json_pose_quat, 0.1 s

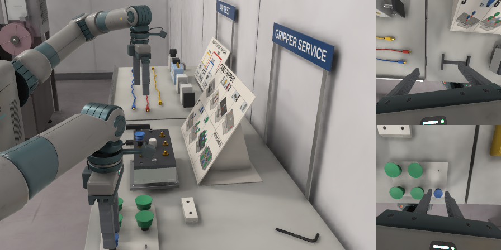R 446 -328 52, 0 0 -100, -5 -100 0, 42. L 468 399 162, -1 0 -100, 30 -95 0, 127. Base. Camera 571 -1010 584, 5 92 -38, 100 -5 1
{"right": {"position": [0.446, -0.328, 0.052], "rotation": [0.001, -1.000, 0.023, -0.001], "gripper": 0.042}, "left": {"position": [0.468, 0.399, 0.162], "rotation": [0.002, -0.989, -0.150, 0.003], "gripper": 0.127}, "base": [0.000, 0.000, 0.000]}

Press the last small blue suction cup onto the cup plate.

{"right": {"position": [0.446, -0.328, 0.045], "rotation": [0.001, -1.000, 0.022, -0.002]}, "left": {"position": [0.467, 0.399, 0.162]}}
